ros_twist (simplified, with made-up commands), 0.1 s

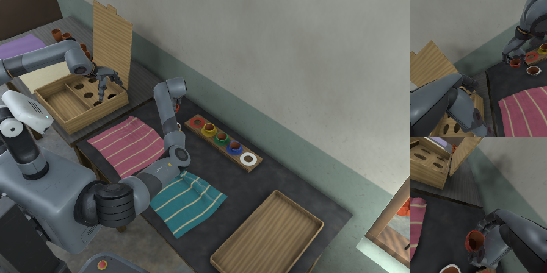R 742 6 896, 0 0 -100, 81 59 0, 45, tips 16 17 123, 26 79 125, 6 78 125, -15 72 121. L 579 210 1037, 0 0 -100, -100 0 0, 96, tips 17 13 122, 29 -106 123, 6 -107 125, -18 -107 121. Base. Camera -239 -650 1945, 61 31 -73, 45 -89 0

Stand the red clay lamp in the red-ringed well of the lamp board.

right_twist: {linear: {x: 0.053, y: -0.234, z: 0.006}, angular: {x: 0.00, y: 0.00, z: 0.00}}
right_gripper: {position: 0.030}
right_thumb: {thumb_x: 0.000, thumb_y: 0.000, thumb_z: 0.000}
right_index: {index_x: 0.000, index_y: 0.000, index_z: 0.000}
right_middle: {middle_x: 0.000, middle_y: 0.000, middle_z: 0.000}
right_ring: {ring_x: 0.000, ring_y: 0.000, ring_z: 0.000}
left_twist: {linear: {x: 0.000, y: 0.000, z: 0.000}, angular: {x: 0.00, y: 0.00, z: 0.00}}
left_gripper: {position: 0.096}
left_thumb: {thumb_x: 0.000, thumb_y: 0.000, thumb_z: 0.000}
left_index: {index_x: 0.000, index_y: 0.000, index_z: 0.000}
left_middle: {middle_x: 0.000, middle_y: 0.000, middle_z: 0.000}
left_ring: {ring_x: 0.000, ring_y: 0.000, ring_z: 0.000}
cmd_vel: {linear: {x: 0.000, y: 0.000}, angular: {z: 0.00}}
